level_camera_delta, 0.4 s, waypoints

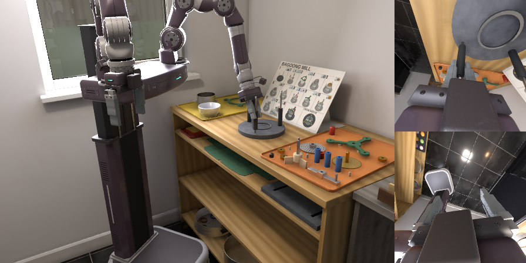R -203 273 854, 0 100 0, -48 0 -88, 94. L 237 467 1366, 22 90 -37, 86 0 51, 19. Base. Camera 572, -2 36 93, 100 5 0

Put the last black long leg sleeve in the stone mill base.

R500500500 L499518500500500500481 B500500500
